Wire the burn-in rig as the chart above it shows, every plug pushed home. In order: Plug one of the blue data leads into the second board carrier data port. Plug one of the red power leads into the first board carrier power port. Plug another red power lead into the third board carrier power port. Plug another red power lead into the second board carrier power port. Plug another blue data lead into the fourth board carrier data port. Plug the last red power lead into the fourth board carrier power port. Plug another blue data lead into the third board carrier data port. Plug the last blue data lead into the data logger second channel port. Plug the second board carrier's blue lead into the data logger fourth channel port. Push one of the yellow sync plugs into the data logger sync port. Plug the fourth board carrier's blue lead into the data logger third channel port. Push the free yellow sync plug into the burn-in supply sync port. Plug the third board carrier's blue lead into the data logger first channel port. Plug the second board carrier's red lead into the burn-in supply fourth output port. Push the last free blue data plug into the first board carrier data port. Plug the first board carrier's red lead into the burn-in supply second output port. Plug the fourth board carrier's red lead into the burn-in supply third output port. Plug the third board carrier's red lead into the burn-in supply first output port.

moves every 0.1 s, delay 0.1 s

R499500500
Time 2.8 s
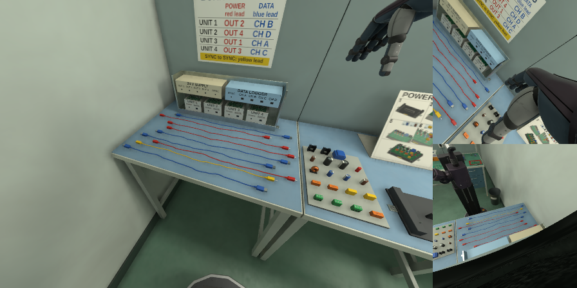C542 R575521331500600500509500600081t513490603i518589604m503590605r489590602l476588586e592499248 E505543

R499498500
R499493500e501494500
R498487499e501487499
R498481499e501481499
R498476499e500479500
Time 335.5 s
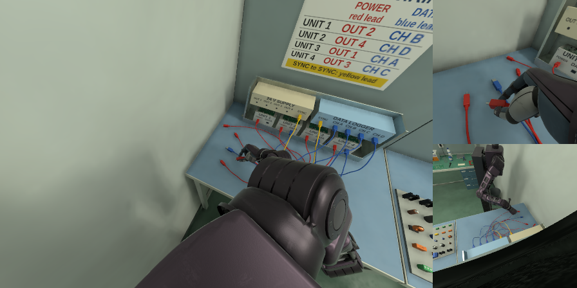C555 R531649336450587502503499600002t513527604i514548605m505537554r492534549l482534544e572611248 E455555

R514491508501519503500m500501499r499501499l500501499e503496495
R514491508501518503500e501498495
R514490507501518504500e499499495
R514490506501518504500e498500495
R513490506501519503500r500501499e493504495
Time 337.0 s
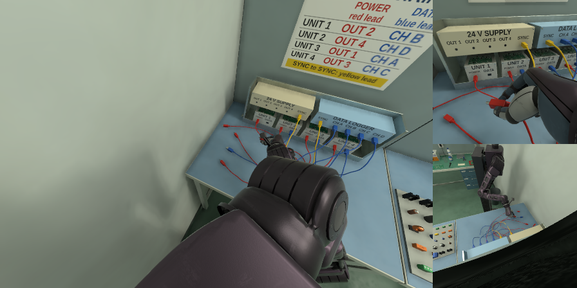C555 R555632348467575558586498551003t513527604i514548605m505538553r491535547l482535543e565615245 E455555

R512492509503519501500
R512492510503519501500
R511492511504518500500
R511492511504518500500t504515495i502486495r500501500
R511493511504519500500e480509525
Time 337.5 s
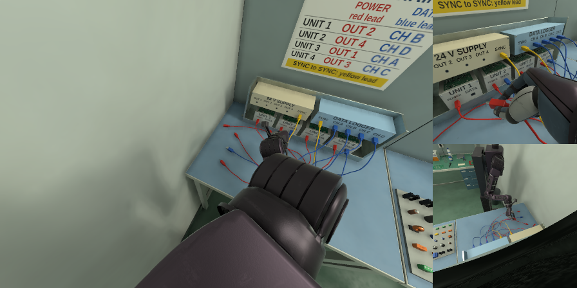C555 R564627354490569571599498515003t513527604i514548606m505538553r491535547l482535543e549624256 E455555

R511493512504519500500e479507527
R511493513504519499500e468508530
R511493513504519499500e457507533
R510493513504518500500e454503535
R511494514504518500500e455498538
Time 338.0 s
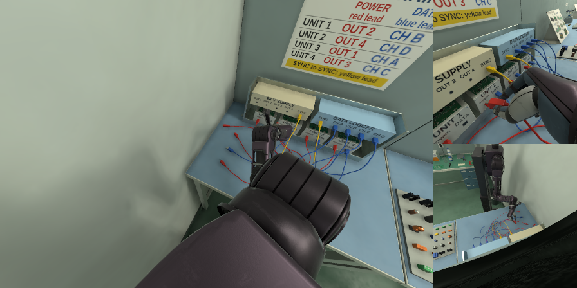C555 R571623361516564575598498481003t515528604i515548606m505538553r491536547l482535543e531628272 E455555

R513495517504519499500e460492541
R514496520504518499500e465487544
R514500523503513500500e478486540
R514504524501508500500e494488533
R511505520
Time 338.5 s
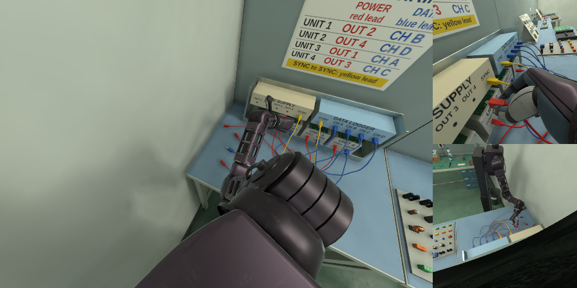C555 R579623370535560572590500456003t515528604i515548606m505538553r491536547l482535543e517623289 E455555

R508504513
R503502505501500500500
R500499501
hold
hold
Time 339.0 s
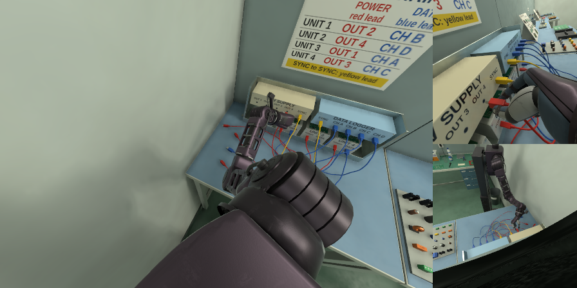C555 R582624376536560572589500455003t515528604i515548606m505538553r491536547l482535543e518621296 E455555

hold
Rt501515495i501485494
hold
R499499498
hold
hold
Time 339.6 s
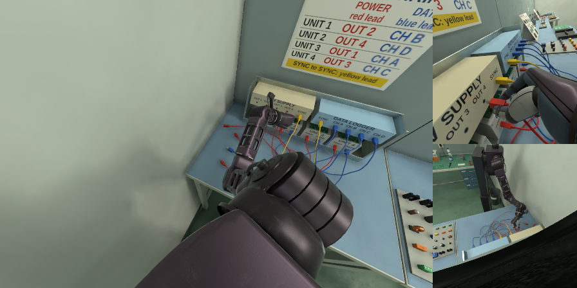C555 R582624376536560572589500455003t514528604i513548606m505538553r491536547l482535543e518621296 E455555

R500500499
hold
hold
R501500500
R502500501
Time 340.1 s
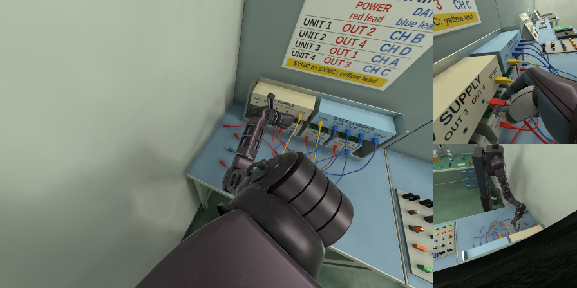C555 R582624375536560572589500455003t514528604i513548606m505538553r491536547l482535543e518621296 E455555

R502500502
R501500502
R500500502
R500499502
R500499502
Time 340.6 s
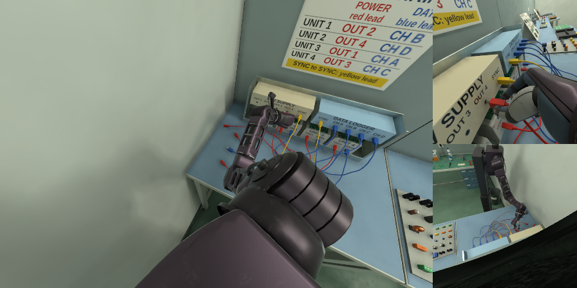C555 R583625377536560572589500455003t514528604i513548606m505538553r491536547l482535543e519620297 E455555

R501499502
R501499503
hold
R500500502
R500500502
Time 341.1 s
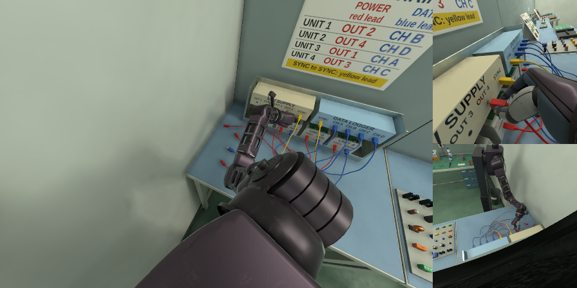C555 R583625378536560571589500455002t513528604i513548606m505538553r491536547l482535543e520620298 E455555

hold
hold
R500499504t503519492i504479490
R500498505t503521492i504478490
R500498506i504478489
R500499507
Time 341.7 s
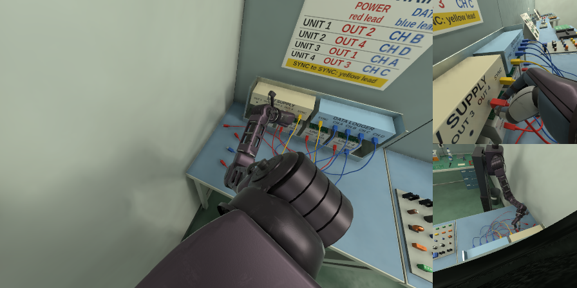C555 R583624379536560571589500455002t513529604i513548606m505538553r491536547l482535543e520620299 E455555

hold
R499501506
hold
hold
hold
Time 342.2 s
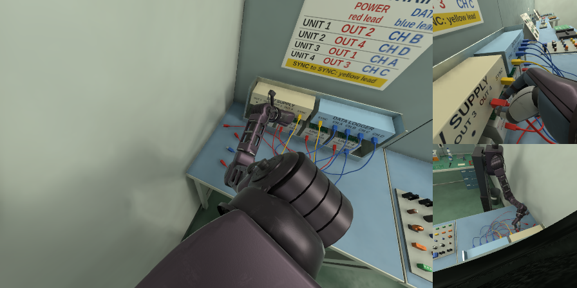C555 R584624380537560571589500454002t512529604i514548606m505538553r491536547l482535543e520619300 E455555

Rt506524489i505475487
R500500507t506526488i505472485
R500501509t506527487
R500501510
R500501512
R500501514t504526488i506471484
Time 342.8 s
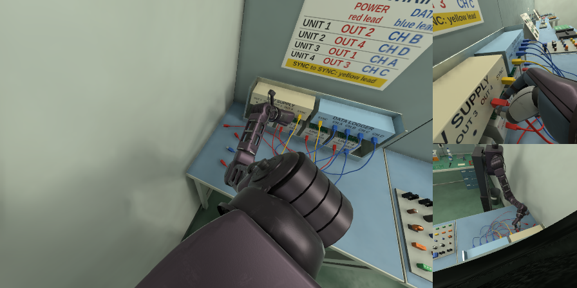C555 R584624381537560571589500454001t512530604i513549606m505538553r491536547l482535543e520619302 E455555

R499501514
R498501513
R499502508
R501502503
R502502499
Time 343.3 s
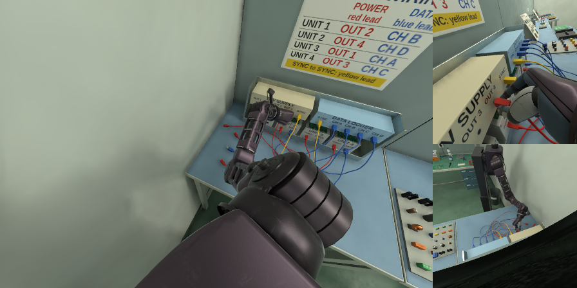C555 R583624382537560571589500454000t509532603i513551606m505538553r491536547l482535543e520619302 E455555

R502501497
R502500497
hold
hold
hold
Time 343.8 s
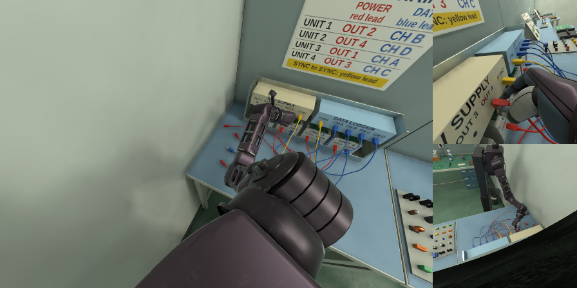C555 R584624379536560571589500455000t509531603i514550606m505538553r491536547l482535543e520619299 E455555

R499499501t508530484i507466480
R499499503t508531483i507466479
R499499506i507465478
R499500508
R499500510
R500501512
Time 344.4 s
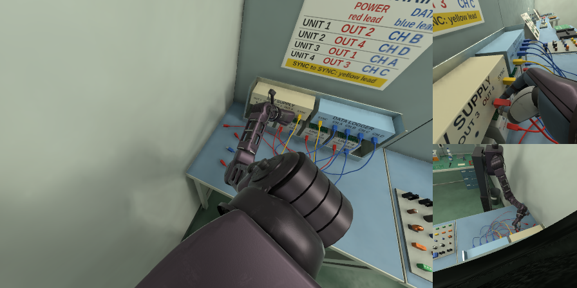C555 R584624381537560571589500454000t507532602i513550606m505538553r491536547l482535543e520619302 E455555

hold
hold
R499501510t511528485i508463477
hold
hold
R498501511
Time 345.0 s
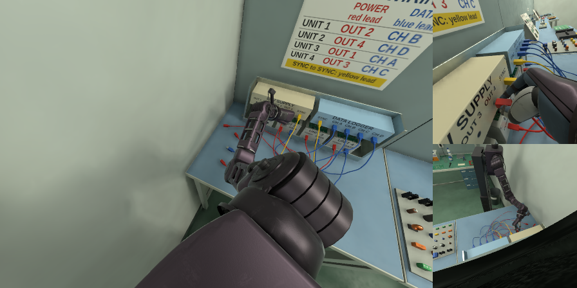C555 R584624382537560571589500454000t505534602i513552606m505538553r491536547l482535543e520618303 E455555

R497501511
R496500512
R496501512
hold
R497502511i509458476
